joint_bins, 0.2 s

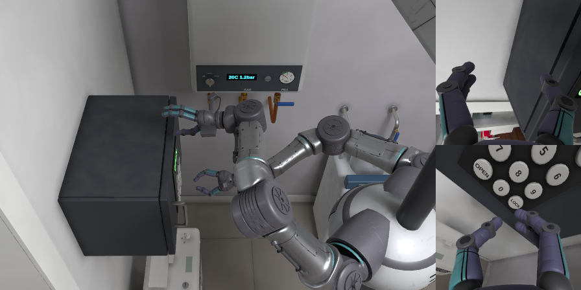R joints 87 -3 75 76 7 36 -49, 445 168 49, 72 64 -27, 57 -30 77, 13, tips 0 -12 96, 8 12 97, -8 12 96. L joints 147 26 51 92 62 82 -76, 454 223 314, 78 59 -23, -7 -29 -95, 70, tips 0 41 96, 8 -40 97, -8 -41 97. Torso joints 369. Camera -84 609 971, 48 -46 -74, -69 -72 1

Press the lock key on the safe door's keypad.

125 129 126 128 123 131 130 38 128 128 128 128 128 128 128 128 128 128 128 128 128 128 128 128 255 128 130 128 128 125 127 128 125 128 128
